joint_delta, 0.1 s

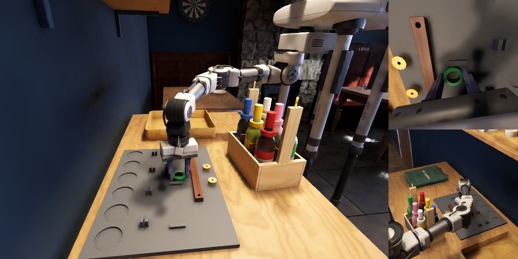R joints -4 89 -97 58 93 -83 -35, 795 362 28, 1 0 -100, 99 13 1, 43. Torso joints 684. Base. Camera 843 896 427, -16 -90 -40, -99 17 2

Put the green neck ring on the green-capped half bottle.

R502506505504502493501492 B500500500
